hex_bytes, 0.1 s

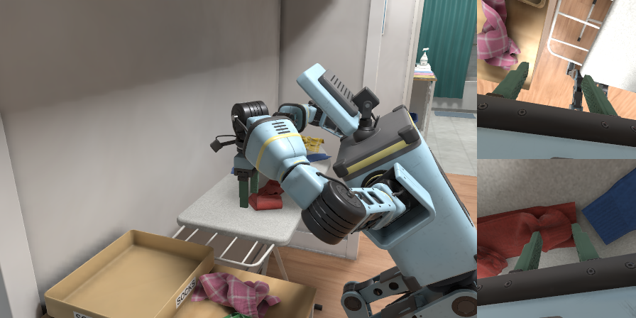R 159 547 1397, -2 100 -5, 54 5 84, 46. L 25 412 908, 0 100 1, 31 -1 95, 81. Base. Camera 1466, 0 33 95, 100 1 0

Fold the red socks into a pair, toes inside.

7FB80982D800800800959800800800800800800444800800800
